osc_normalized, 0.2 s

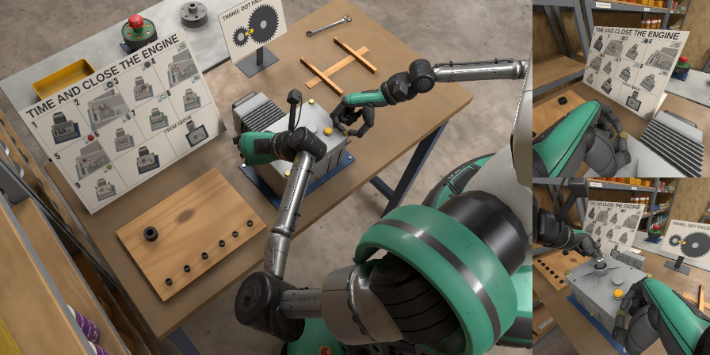R 391 -95 1005, -20 54 -82, 94 34 -1, 1, tips 18 34 107, 18 58 108, 6 43 74, -10 40 66, -21 39 60. L 517 90 1003, 47 -32 -82, -56 -83 0, 2, tips 17 -33 106, 18 -58 108, 6 -44 74, -10 -40 66, -21 -39 60. Base. Camera 5 471 1926, 39 -32 -87, -63 -78 0

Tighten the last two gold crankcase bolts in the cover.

[0.000, 0.000, 0.000, 0.000, 0.000, 0.000, 1.00, 0.009, 0.069, -0.043, 0.018, -0.072, -0.049, 0.000, -0.001, -0.017, 0.000, 0.000, -0.012, -0.002, 0.000, -0.013, 0.000, 0.000, 0.000, 0.000, 0.000, 0.000, 1.00, 0.012, -0.081, -0.043, 0.019, 0.074, -0.048, 0.000, 0.000, -0.010, 0.000, 0.001, -0.015, 0.002, 0.001, -0.016, 0.000, 0.000, 0.000]
